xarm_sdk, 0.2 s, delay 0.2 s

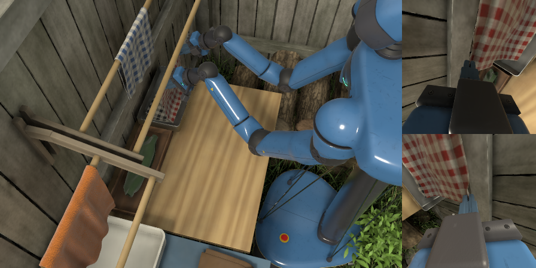R 753 -184 251, 81 12 -57, 57 8 82, 2. L 731 10 253, 81 11 -57, -56 -8 -82, 2. Base. Camera 152 812 1423, 25 -47 -85, -91 -41 -5
right.set_servo_cartesian([752.5, -184.0, 251.3, 125.0, 0.1, 98.2])
right.set_gripper_position(22)
left.set_servo_cartesian([731.1, 9.9, 252.5, -124.8, -0.1, -82.1])
left.set_gripper_position(17)
base.move(0.0, 0.0, 0.0)

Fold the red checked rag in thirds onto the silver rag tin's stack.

right.set_servo_cartesian([756.9, -183.5, 250.6, 124.9, 0.1, 98.1])
right.set_gripper_position(17)
left.set_servo_cartesian([735.6, 9.9, 251.8, -124.8, -0.1, -82.1])
left.set_gripper_position(0)
base.move(0.1, -0.1, 0.0)
